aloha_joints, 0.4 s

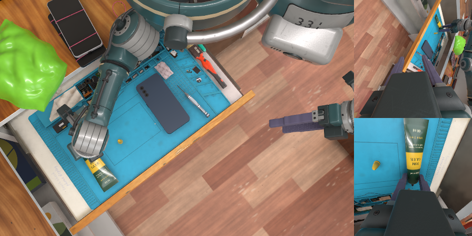R joints 58 42 -38 45 36 -88 -50, 413 -465 24, 3 -29 -96, 66 -71 24, 32. L joints 58 43 -59 120 84 -64 70, 313 -3 140, 10 -70 -71, 0 -71 70, 50. Torso joints 378. Camera 474 -230 886, -19 -1 -98, -13 99 1
[1.009, 0.748, -1.037, 2.097, 1.458, -1.109, 1.218, 0.63, 1.005, 0.728, -0.655, 0.792, 0.633, -1.539, -0.875, 0.41, 0.378]

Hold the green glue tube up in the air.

[1.009, 0.750, -1.037, 2.098, 1.458, -1.109, 1.218, 0.63, 1.004, 0.786, -0.604, 1.011, 0.688, -1.741, -0.780, 0.00, 0.378]
